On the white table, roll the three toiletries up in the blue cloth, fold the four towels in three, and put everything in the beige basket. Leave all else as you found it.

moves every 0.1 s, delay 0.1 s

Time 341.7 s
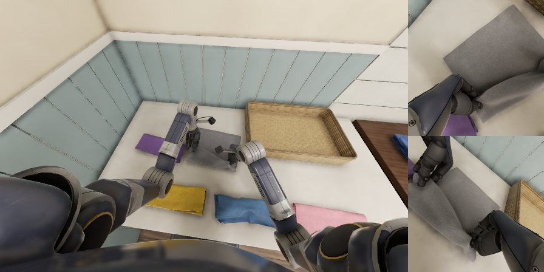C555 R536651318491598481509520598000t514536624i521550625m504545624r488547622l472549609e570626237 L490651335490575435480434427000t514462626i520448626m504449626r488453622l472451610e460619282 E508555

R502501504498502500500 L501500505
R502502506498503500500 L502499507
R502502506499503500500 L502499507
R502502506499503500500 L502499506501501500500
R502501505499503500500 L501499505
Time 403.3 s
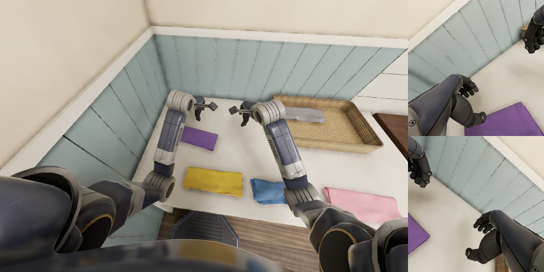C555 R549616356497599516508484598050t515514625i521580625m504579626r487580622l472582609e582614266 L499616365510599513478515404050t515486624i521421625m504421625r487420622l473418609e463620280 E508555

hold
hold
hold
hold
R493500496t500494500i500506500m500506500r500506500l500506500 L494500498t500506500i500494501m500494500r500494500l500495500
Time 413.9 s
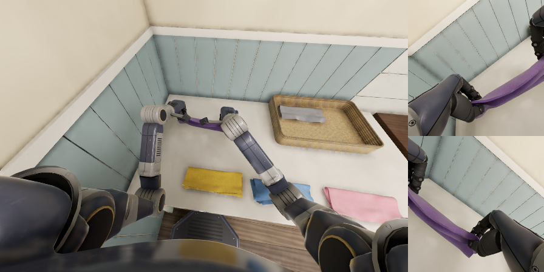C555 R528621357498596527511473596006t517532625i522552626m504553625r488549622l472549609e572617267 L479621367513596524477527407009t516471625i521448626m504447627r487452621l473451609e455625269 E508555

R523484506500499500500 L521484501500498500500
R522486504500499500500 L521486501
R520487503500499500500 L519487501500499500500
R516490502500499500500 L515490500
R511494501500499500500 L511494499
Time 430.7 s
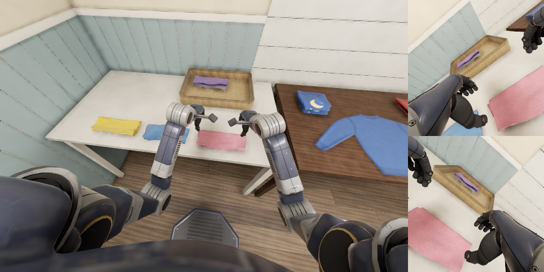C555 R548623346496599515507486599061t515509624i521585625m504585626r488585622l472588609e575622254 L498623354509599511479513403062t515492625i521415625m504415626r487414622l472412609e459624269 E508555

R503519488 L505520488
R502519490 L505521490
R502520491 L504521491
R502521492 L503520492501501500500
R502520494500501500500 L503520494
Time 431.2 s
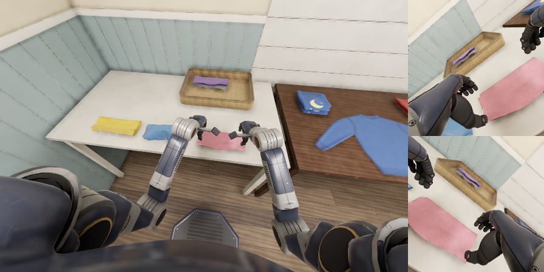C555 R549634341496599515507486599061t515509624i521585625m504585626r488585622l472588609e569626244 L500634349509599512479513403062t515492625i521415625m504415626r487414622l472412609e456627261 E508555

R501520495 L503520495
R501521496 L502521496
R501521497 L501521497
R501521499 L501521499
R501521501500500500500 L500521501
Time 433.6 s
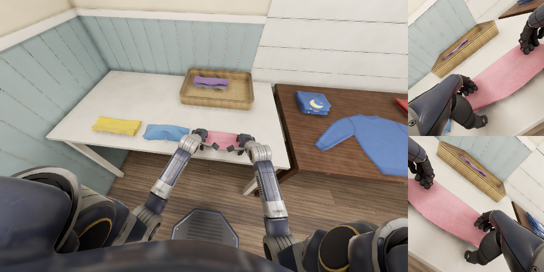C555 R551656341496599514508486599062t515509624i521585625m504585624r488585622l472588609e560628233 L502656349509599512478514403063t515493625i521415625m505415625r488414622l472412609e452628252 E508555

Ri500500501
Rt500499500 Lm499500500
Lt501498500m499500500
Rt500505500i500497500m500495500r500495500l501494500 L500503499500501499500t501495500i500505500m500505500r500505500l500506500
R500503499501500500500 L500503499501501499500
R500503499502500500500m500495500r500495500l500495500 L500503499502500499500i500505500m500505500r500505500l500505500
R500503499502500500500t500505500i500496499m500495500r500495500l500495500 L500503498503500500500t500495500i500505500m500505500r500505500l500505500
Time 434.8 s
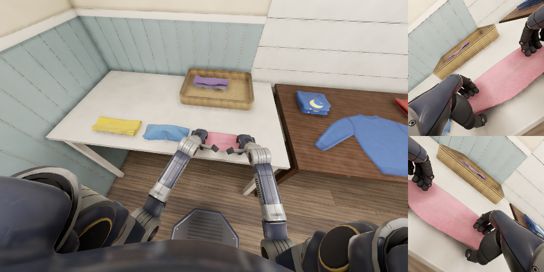C555 R550656341496598519508481598049t515512624i521577625m504576625r488574622l473575609e557628230 L502656349512598517478519404050t514489624i521425625m504425625r488425622l473425609e451628250 E508555

R501504500503500500500t500506500i500496500m500495500r500495500l500495500 L499504500503500500500t501494500i500505500m500505500r500505500l500505500
R501504500i500496500m500495500r500495500l500495500 L500504499503500500500t500494500i500505500m500505500r500505500l500505500
R500504500502501499500t500506500i500495500m500495500r500495500l500495500 Lt500494500i500505500m500505500r500506500l500505500
R500503500503501499500t500506500m500495500r500495500l500495500 L500504500502500500500t500494500i500505500m500505500r500506500l500505500
R500504499503500500500t500506500i500495500m500495500r500495500l500495500 L499504500503500499500t500494500i500506500m500505500r500506500l500505500
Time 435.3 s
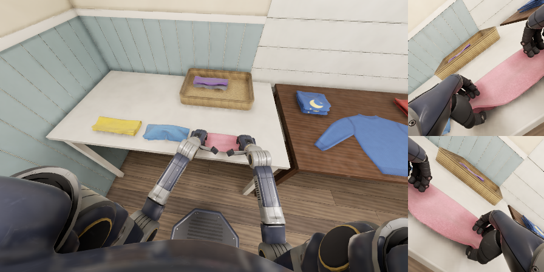C555 R551656341497597523508477597039t515516624i521570625m504569625r488567622l472567609e555628228 L502656349512597520478523405038t515485624i521432626m504431625r488432622l473433609e450628248 E508555

R500504499503500500500t500506500i500495500m500495500r500495500l500495500 L499504499503500499500t500494500i500506500m500505500r500506500l500505500
R500504499503500500500t500505500i500495500m500494500r500494500l500495500 L499504499503500500500t500494500i500506500m500505500r500506500l500505500
Rt500505500i500495500m500494500r500494500l500495500 L500504499502500500500t499495500i500506500m500505500r500506499l500505500
Rt500505500i500495500m500494499r500494500l500495500 Lt499495500i500507500m500505500r500506499l500505500
Rt500505500i500495500m500493499r500494500l500495500 L500504500t499494500i500507499m500506499r500506499l500505500
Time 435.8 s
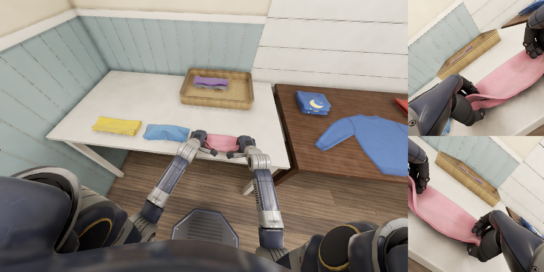C555 R550656341497596527508473596025t515523624i521563626m504562626r488558622l472559609e552627225 L502656349514596525478527406023t515477624i521441626m504439626r487442622l473441609e449628246 E508555

Rt500506500i500494500m500493499r500494499l500495500 Lt500494500i500508499m500506499r500505500l500505500
Rt499506500i500494500r500493499l500495500 L500505500t500493500i500507499m500506500r500505500l500505500
Rt499507500i500493500m500498499r500494499l500494500 Lt499492500i500507499m500505500r500506500l500505500
R501504499t499503500i500492499r500495500 Lt499491499i500507498m500506499r500506500l500504500
Ri500491499 L499505498t499493499i500504499m500502499r500506499
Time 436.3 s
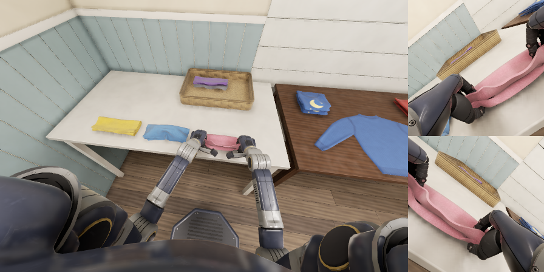C555 R550656341497596528508472596017t516526625i521557627m504559626r487550622l472550609e552627225 L503656349514596526478528407012t516473625i521448626m504444626r487448623l472449609e450628246 E508555

Rt499502499i500491498 Lt499488497i499507498m500504499
Rt499508499i500496499r500500499l501502500 Lt500484496i499509497m500505498r501504498
Rt500513498i499495498m500496499
Rt500517496i499494497m500495498
Rt500516496i499494498m500494498r500498500l500499500
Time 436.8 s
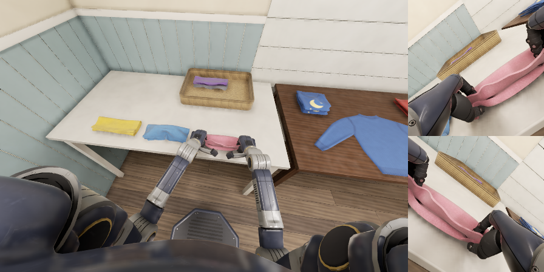C555 R550656341497596528508472596012t516528625i521551626m504559626r487550622l473550609e552627225 L503656349514596526478529407009t517471625i522449626m504446626r487451622l472451609e449628246 E508555

Rt499516496i499494498m500494498 Lt499485496r500502499
R501504500
hold
Rr501498499 Lr501502499
hold
R501500499t500518495i500491497m501494498 L498501499t500482495i498510496m501505498
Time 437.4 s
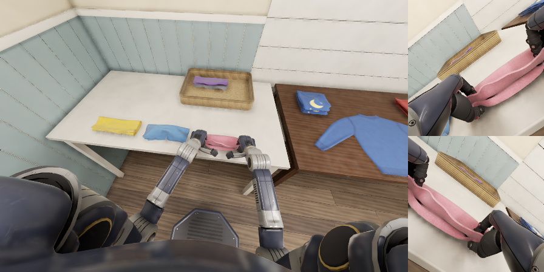C555 R550656341497596528508472596009t517530625i520550626m504558626r487548622l473549609e552627225 L503656349514596526478529407009t517471625i522449626m504446625r487451622l472451609e449628246 E508555

R501493500500501499500t500519495 L499494500t500481495
R502484503501501499500m500495498 L499485502500499500500
R501476505502500499500t499517495i498489496m500496499 L500477505501499500500i499511496
R500473507 L500473508t500482494i500512495m500504498
R501473510501500500500m500496499 L500472511501500500500
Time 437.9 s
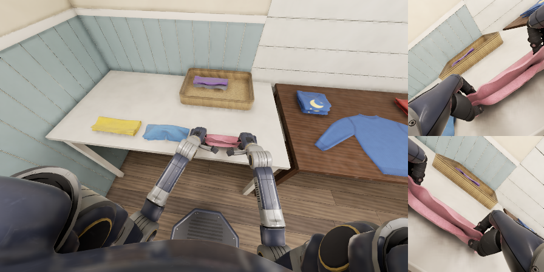C555 R551649342498596529508471595004t517534625i522552626m504554625r488547621l473549609e554628226 L502650350513596526479528406006t516469625i520448626m504448625r488452621l472451609e450628247 E508555

R501474514t500517494i499487495 L499474513
R500475516501500500500 L498475515501500500500
R499476516 L498476516
R499475515 L498476515
R499475515 L499475515
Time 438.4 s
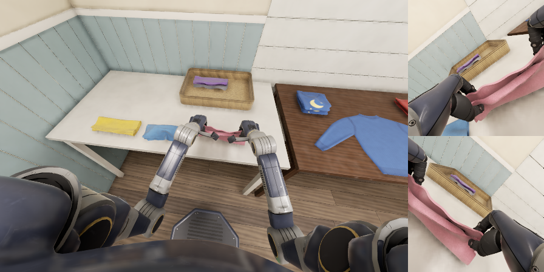C555 R551635350498595531508470595004t517534625i522552626m504553625r488547621l473549609e566627240 L502635358513595527479529407005t517469625i523449626m504448625r488452621l472451609e455627258 E508555

R499475515 L498475515
R499475515 L498475515
R498475515 L498475515501500500500
R498476514 L498477515
R498478513e511487524 L498479513
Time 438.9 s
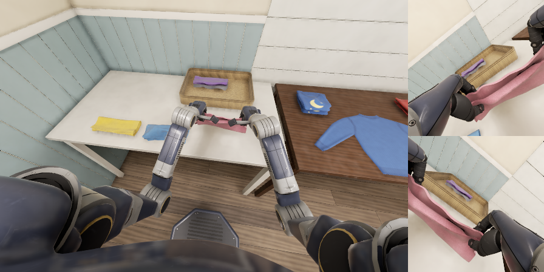C555 R550621359498595530508470595003t517534625i522552626m504553625r488547621l473549609e574621256 L501622367513595527479530407005t517469625i523449626m504448625r488452621l472451609e459624270 E508555

R498482510e509488520 L497482511
R499487507e505491514 L498486508
R499491504e503495509 L499491504
L499496501
hold
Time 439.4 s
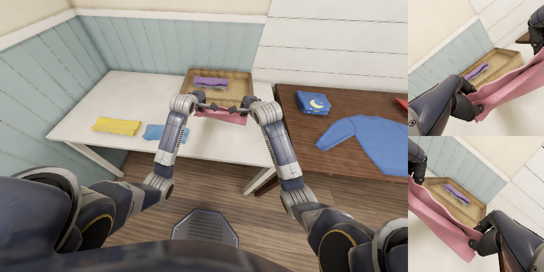C555 R549613364498595531508470595003t517534625i522552626m504553625r488547621l473549609e578616265 L501613373513595528479530407005t517468625i523449626m504448625r488452621l472451609e461620279 E508555

hold
hold
hold
hold
hold
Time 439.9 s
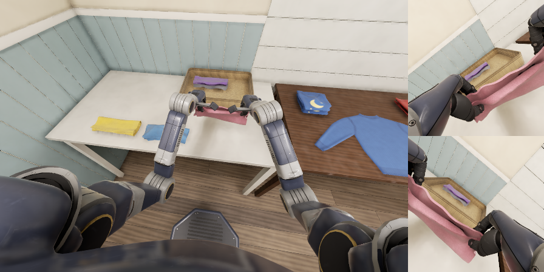C555 R549613364498595531508470595003t517534625i522552626m504553625r488547621l473549609e578616266 L501613373513595528479530407005t517468625i523449626m504448625r488452621l472451609e462620279 E508555

hold
B505501500
B513502500
B521504499
B529505499
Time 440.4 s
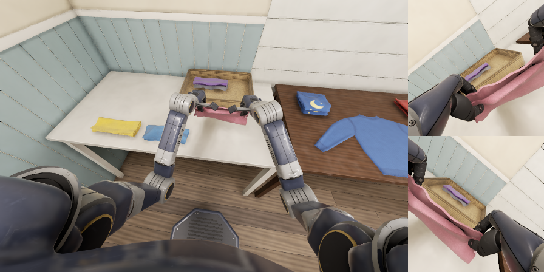C555 R549612365498595531508469595003t517534625i522552626m504553625r488547621l473549609e578616267 L501613373513595528479530407005t517468625i523449626m504448625r488452621l472451609e462620281 E508555

B536506499
B542507499
B546508499
R500499499 B550509499
B553509499
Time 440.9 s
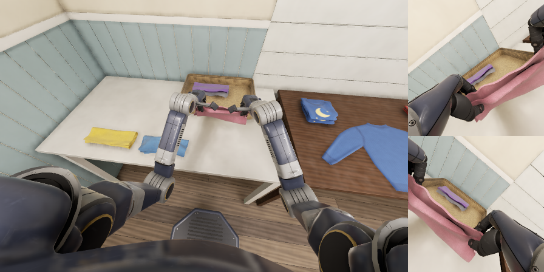C555 R549613365498595531508469595003t517534625i522552626m504553625r488547621l473549609e578616266 L501613373513595528479530407005t517468625i523449626m504448625r488452621l472451609e461620279 E508555

B554509499
B554510499
B553510499
B550508499
B546507499
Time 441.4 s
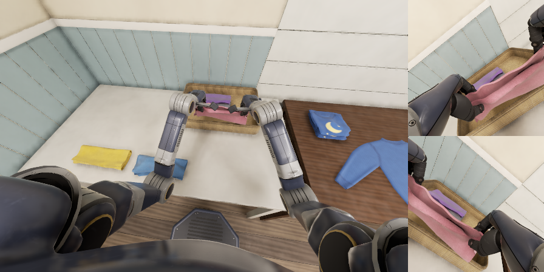C555 R549613364498595531508470595003t517534625i522552626m504553625r488547621l473549609e578616265 L501613373513595528479530407005t517468625i523449626m504448625r488452621l472451609e461620279 E508555

B541507499
B535507499
B528505499
B520503500
B512502500
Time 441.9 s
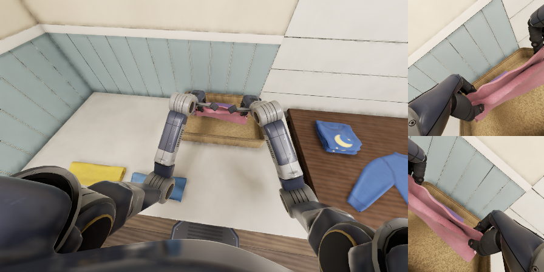C555 R549613364498595531508470595003t517534625i522552626m504553625r488547621l473549609e578616264 L501613372513595528479530407005t517468625i523449626m504448625r488452621l472451609e462620278 E508555

hold
hold
hold
hold
hold
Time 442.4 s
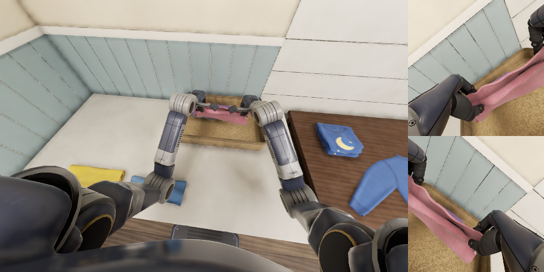C555 R549612364498595531508469595003t517534625i522552626m504553625r488547621l473549609e578616266 L501613373513595528479530407005t517468625i523449626m504448625r488452621l472451609e461620279 E508555

hold
R498501508501500500500 L498501508501500500500
R497503517502499500500 L497502516502500500500
R497507524503499500500 L497507523503499499500
R498511528503499500500 L497511527503499499500
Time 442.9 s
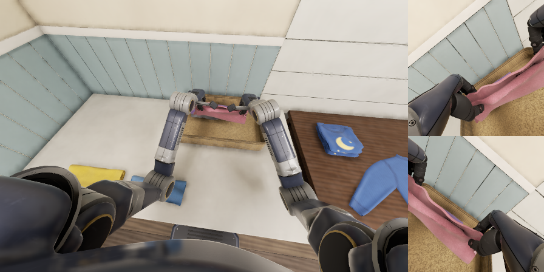C555 R549614369498595532507468595003t517534625i522552626m504553625r488547621l473549609e578615268 L500614377513595529479531407005t517468625i523449626m504448625r488452621l472451609e462620281 E508555

R499515527503499500500 L498514526504499499500
R501517524504500500500 L501516524504500499500
R503521521505500500500 L502521521505500499500
R503525519505500500500 L502524519505500499500
R502526513504500500500 L502526513504500499500
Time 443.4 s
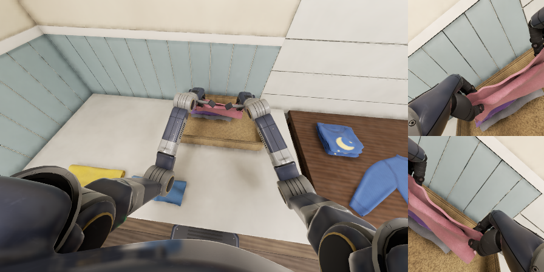C555 R549623383498593537506463593003t517534624i522552626m504553625r488547621l473549609e577613271 L500623391515593535480537409005t517468625i523449626m504448625r488452621l472451609e462618283 E508555

R501525507503500500500 L501524508503500499500
R500520503502500500500 L500520503502500500500m500505498
R500514500502500500500 L500514500502500500500
R500507499 L500508498
hold
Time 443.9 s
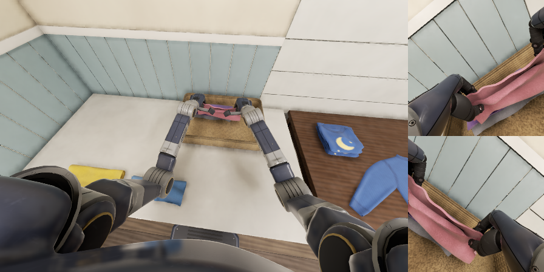C555 R550635388498591542506458591003t517534624i522553626m504553625r488547621l473549609e575615270 L501635396516591539481542411005t517468625i523448626m504448625r488452621l472451609e461619282 E508555

hold
hold
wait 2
R500498499 L500498499
hold
hold
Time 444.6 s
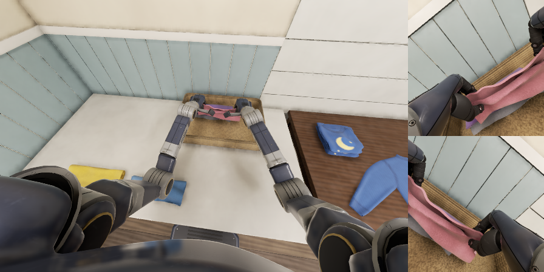C555 R550635388498591542506458591003t517535624i522553626m504553625r488547621l473549609e574615269 L501635396516591539481542411005t517468625i523448626m504448625r488452621l472451609e461619282 E508555

L499499499
hold
R500500498
R499502496 L499502497
R499505494 L499506494
R499508491 L498508492501499500500
R499511489e501505491 L498510490
R499511489 L499511489499500500500
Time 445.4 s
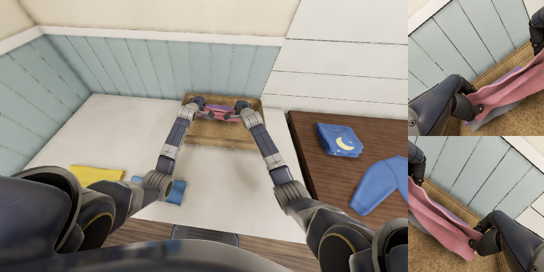C555 R550638386498591542506458591003t517535624i522553626m504553625r488547621l473549609e574616267 L501638394515590540481542411005t517468625i523448626m504448625r488452621l472451609e460620279 E508555

R499511490 L499511489498500500500
R498510490498500500500 L498510489
R498510489497500500500 L498510489498500500500
R498510488497500500500 L498510489497500501500
R498509487496500500500 L498509488496500501500
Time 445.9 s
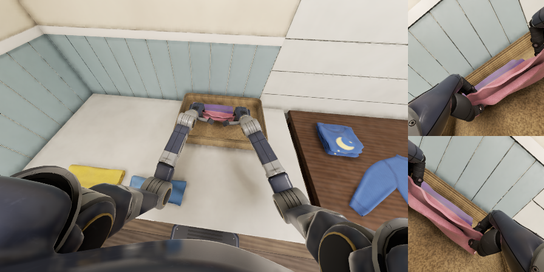C555 R549644381497592540507460591003t517534624i522553626m504553625r488547621l473549609e573619262 L500644389515591538481540410005t517468625i523449626m504448625r488452621l472451609e459623274 E508555

R498508487495500500500 L498508487495500501500
R498508488495500500500 L498507487495500501500
R498507489495500500500 L498507488495500501500
R499505489494500500500 L499505490495500501500
R499503491495500500500 L499503492495500501500
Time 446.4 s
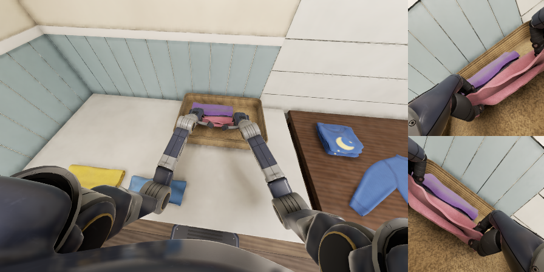C555 R548650374497595531507469595003t517534625i522552626m504553625r488547621l473549609e572621259 L499649381513595528481531407005t517468625i523449626m504448625r488452621l472451609e458624271 E508555

R499502494497500500500 L499503494496500501500
L499501497
R500500498499500500500
hold
hold
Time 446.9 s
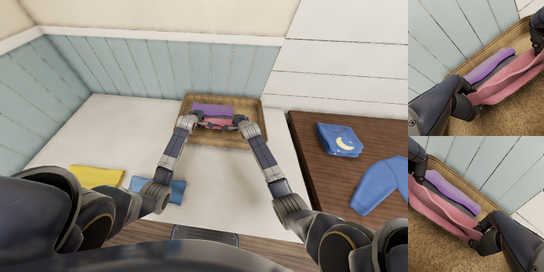C555 R547651371497596526507474596003t517534625i522552626m504553625r488547621l473549609e572621259 L499651379512596524480526405005t517469625i523449626m504448625r488452621l472451609e458624271 E508555

R500499498t499516495i498488495 L499499497499500500500t500483495i497511496m500503498
R500499497499500500500t499507498i499497499m500505500r499509502l497508502 L499499496t499492497i498501499m500495500r499492501l498492502
R499498496498500500500t498490500i499516501m500515501r498524503l497522502 L499499496498500500500t498507500i500483502m500481502r499479502l497477502
R499498496498500500500t498479500i499525500m500526500r499534501l499529500 L499499496t499518500i500473501m500471501r499470502l500469500
R499499496498499500500t498476500i499525499m500520500r501522499l501522499 L499498496499500501500t499520500i499470499m500478500r501479500
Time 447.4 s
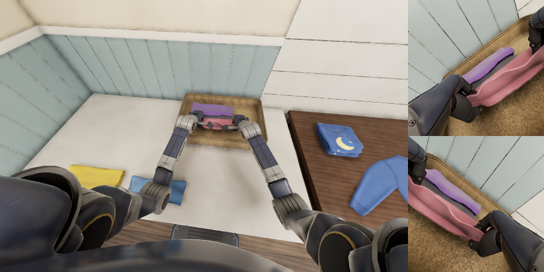C555 R547651370497597524507476597026t516526625i522565627m504568626r486569624l470570611e572621259 L498650378512597522480524405028t515476625i522436629m504431627r487433623l470429612e458624271 E508555

R499499496498499500500t499485499i499516498m500514499r502509498l501512499 L500499496498500501500m500487498
R500498496498500501500i500508499r501505498l502508499 L500499496t500505499i500491497m500496499r501492498l501494499
R500499496t500499500r500504499l502505499 L499499496498501500500r500494499
R499499496498500500500i500501500 L499499495i501500500
R499499496 L500498496498500501500
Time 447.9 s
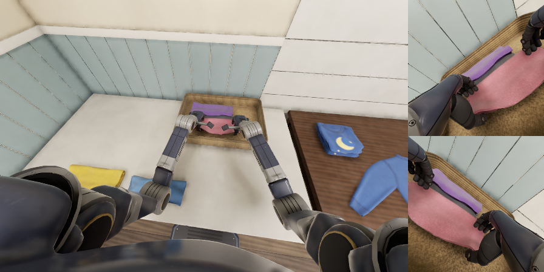C555 R547650368496598521507479598056t515511624i521582626m504582625r488582622l472585610e573621259 L498650376511598519480521404056t515489624i521417625m504418625r488418622l472416610e458624271 E508555

R499498496498500500500 L500499496
R499499496 L499499496498500500500i499500500
R499499496498500500500 L499499496498500500500
R500499496 L499499496
R500498496499500500500 L500499496498500500500
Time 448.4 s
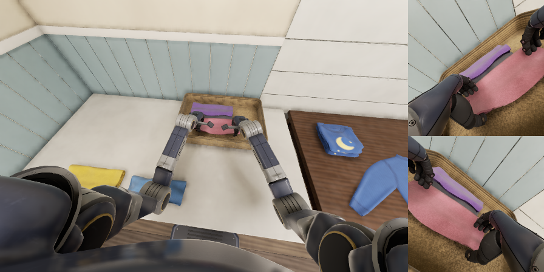C555 R546650366496598517507483598056t515511624i521582626m504582625r487583622l473585609e573621259 L498650374511598515480517404056t515489624i521417625m504418625r488417622l472415610e458624271 E508555

R499499496498500500500 L499499496
R499499496498500500500 L499499496498500501500
R499499496498500500500 L499499496
R499499496498500500500 L500498496499501500500
R499498496 L499499496498501500500
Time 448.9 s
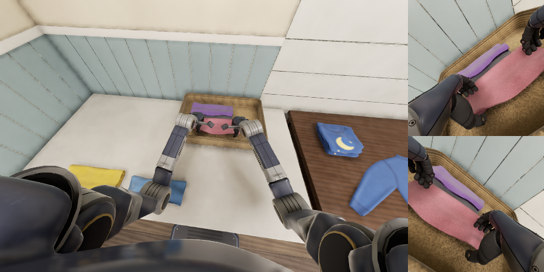C555 R546650365496599514507487599056t515511624i521582626m504582625r487583622l473585609e573621259 L497650372510599512479514403056t515489624i521417625m504418625r488417622l472415610e458624271 E508555

R500499497499500500500 L499499497
R500500499
hold
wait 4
R499500498
hold
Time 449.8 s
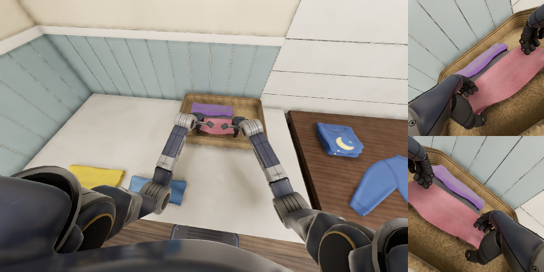C555 R546650364496599512507488599056t515511624i521582626m504582625r487583622l473585609e573620260 L497650372510599510479512403056t515489624i521417625m504418625r488417622l472415610e458624271 E508555

hold
hold
R504489497 L500490498500499500500
R507478495 L500479496
R505468493501500501500e507496503 L500468493501500501500
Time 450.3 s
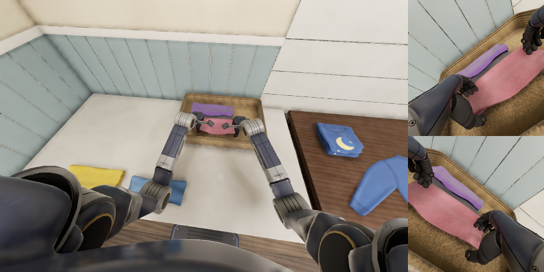C555 R548645363496599512507488599056t515511624i521582626m504582625r487583622l473585609e573620259 L497645371510599510480512403056t515489624i521417625m504418625r488417622l472415610e459624272 E508555

R501462490e507495505 L499462490
R499460488501500500500e505496507 L498460488501500500500
R498461486e504496507 L498462486
R497467482e503497505 L497467483
R497473480500500500500e502499502 L497473480500500500500
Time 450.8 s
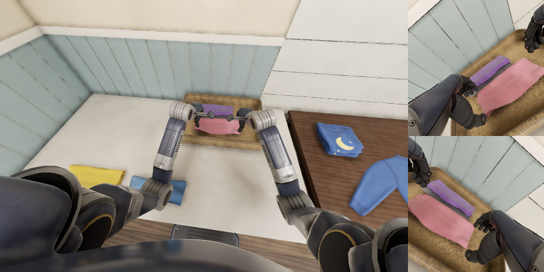C555 R547625356495599514507486599056t515511624i521582626m504582625r487583622l473585609e576619261 L496625364509599512480514403056t515489624i521417625m504418625r488417622l472415610e460623274 E508555

R497480482e501500500 L497481481
R497487485e501500500 L498487485
R498494492 L499493492
hold
R500499500
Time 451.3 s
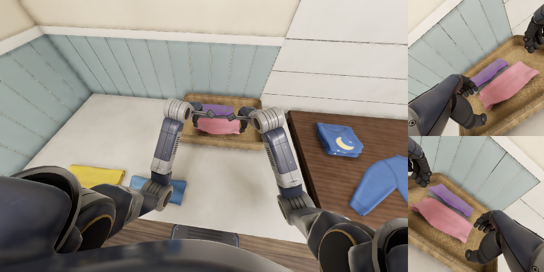C555 R546619350495599514507486599056t515511624i521582626m504582625r487583622l473585609e576619261 L495619358509599512480514403056t515489624i521417625m504418625r488417622l472415610e460623274 E508555

hold
hold
B498503500
B495509500
R498499498 B492515500
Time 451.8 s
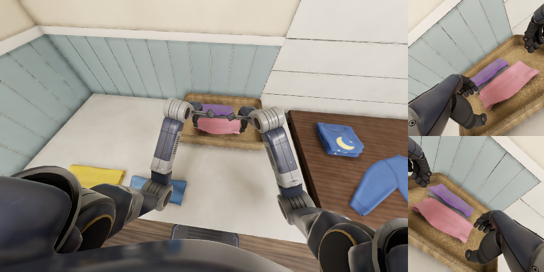C555 R546619350495599514507486599056t515511624i521582626m504582625r487583622l473585609e575619261 L495619358509599512480514403056t515489624i521417625m504418625r488417622l472415610e459623273 E508555

B489521500
B485527501
B482532501
B479537501
B477541500
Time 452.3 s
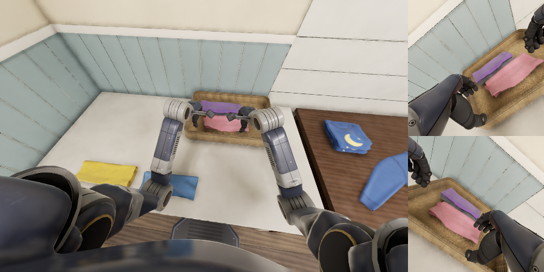C555 R546619350495599514507486599056t515511624i521582626m504582625r487583622l473585609e578619262 L495619358509599512480514403056t515489624i521417625m504418625r488417622l472415610e462623274 E508555

B475546500
B472550501
B470553501
L498499498 B469556501
B468558501
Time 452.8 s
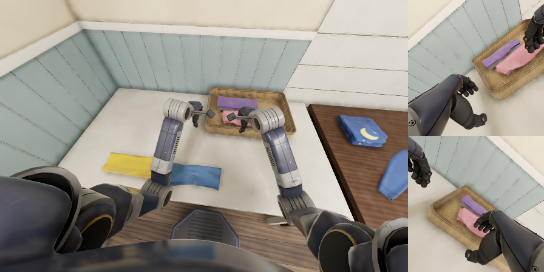C555 R546619350495599514507486599056t515511624i521582626m504582625r487583622l473585609e579619262 L495619358509599512480514403056t515489624i521417625m504418625r488417622l472415610e463623275 E508555

B467560501
B467561501
B466561501
B466561501
B466560501
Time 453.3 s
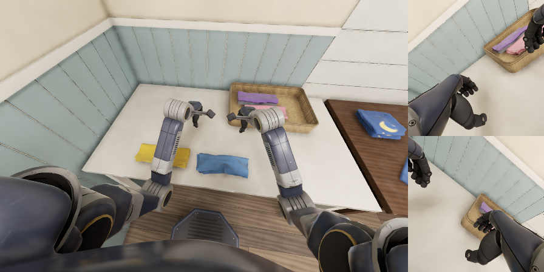C555 R546619350495599514507486599056t515511624i521582626m504582625r487583622l473585609e580619262 L495619358509599512480514403056t515489624i521417625m504418625r488417622l472415610e464623275 E508555

B467559501
B469557501
B470554501
B471551501
B474548500
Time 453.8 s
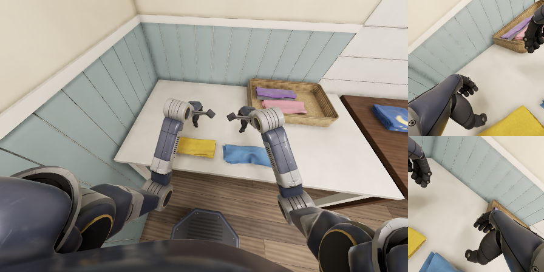C555 R546619350495599514507486599056t515511624i521582626m504582625r487583622l473585609e580619262 L496619358509599512480514403056t515489624i521417625m504418625r488417622l472415610e463623275 E508555

B476544500
B478539501
B481534501
B485528500
B488523500
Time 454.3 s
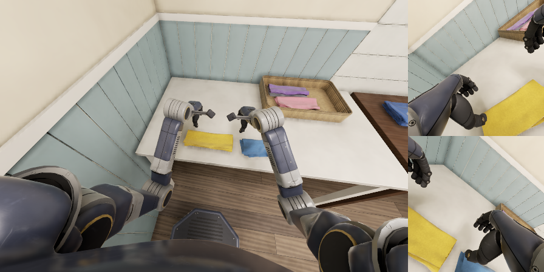C555 R546619350495599514507486599056t515511624i521582626m504582625r487583622l473585609e577619262 L496619358510599512480514403056t515489624i521417625m504418625r488417622l472415610e461623274 E508555

B490517500
B493512500
hold
hold
hold
